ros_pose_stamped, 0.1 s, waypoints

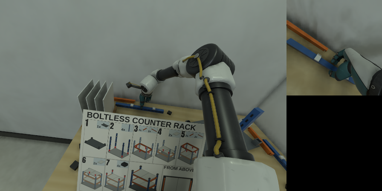R 554 -497 38, -10 10 -99, 68 -72 -14, 27, tips 15 26 125, 23 68 126, 7 68 126, -10 40 66, -21 39 60. Base. Head -42 28. Camera 161 -67 547, 54 -59 -59, -66 -74 13
pose: {position: {x: 0.5541, y: -0.4966, z: 0.0380}, orientation: {x: -0.927, y: -0.369, z: 0.029, w: 0.066}}
gripper: {position: 0.0269}
thumb: {thumb_x: 0.0152, thumb_y: 0.0259, thumb_z: 0.1246}
index: {index_x: 0.0233, index_y: 0.0677, index_z: 0.1259}
middle: {middle_x: 0.0066, middle_y: 0.0679, middle_z: 0.1256}
ring: {ring_x: -0.0098, ring_y: 0.0401, ring_z: 0.0664}
little: {little_x: -0.0215, little_y: 0.0389, little_z: 0.0601}
base: {forward: 0.0000, left: 0.0000, turn_left: 0.000}
head: {pan: -0.740, tilt: 0.486}

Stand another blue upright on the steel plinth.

pose: {position: {x: 0.5542, y: -0.4964, z: 0.0162}, orientation: {x: -0.927, y: -0.368, z: 0.032, w: 0.063}}
gripper: {position: 0.0271}
thumb: {thumb_x: 0.0153, thumb_y: 0.0256, thumb_z: 0.1247}
index: {index_x: 0.0234, index_y: 0.0678, index_z: 0.1259}
middle: {middle_x: 0.0066, middle_y: 0.0685, middle_z: 0.1256}
ring: {ring_x: -0.0099, ring_y: 0.0401, ring_z: 0.0665}
little: {little_x: -0.0213, little_y: 0.0389, little_z: 0.0602}
base: {forward: 0.0000, left: -0.0001, turn_left: 0.000}
